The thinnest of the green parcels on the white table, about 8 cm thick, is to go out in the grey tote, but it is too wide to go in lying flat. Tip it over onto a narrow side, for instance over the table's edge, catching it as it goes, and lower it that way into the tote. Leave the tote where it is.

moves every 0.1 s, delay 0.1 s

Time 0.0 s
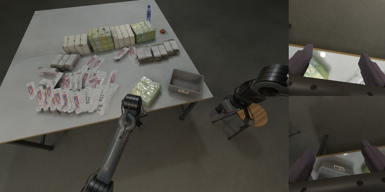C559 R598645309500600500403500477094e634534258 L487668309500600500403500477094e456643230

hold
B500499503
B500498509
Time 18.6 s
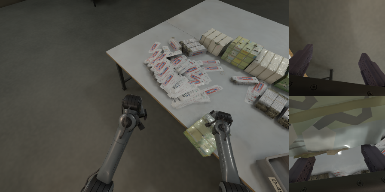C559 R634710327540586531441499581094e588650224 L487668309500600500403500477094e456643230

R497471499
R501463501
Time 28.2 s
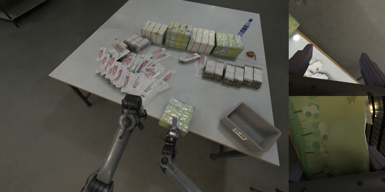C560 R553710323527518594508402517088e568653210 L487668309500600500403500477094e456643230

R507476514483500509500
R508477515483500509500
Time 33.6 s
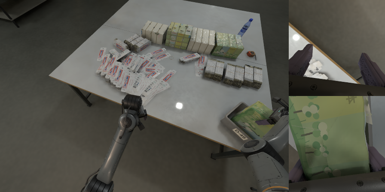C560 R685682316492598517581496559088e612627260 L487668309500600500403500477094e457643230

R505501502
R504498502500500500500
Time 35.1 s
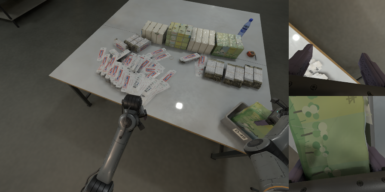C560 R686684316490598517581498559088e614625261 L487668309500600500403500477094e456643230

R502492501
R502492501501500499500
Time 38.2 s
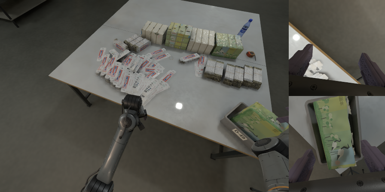C559 R690653312490598515581499559094e619621261 L487668309500600500403500477094e456643230

hold
hold
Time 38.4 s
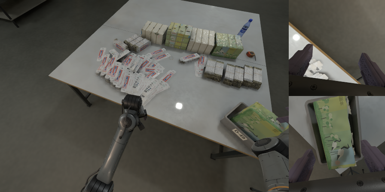C559 R690653312490598515581499559094e619621261 L487668309500600500403500477094e456643230

done
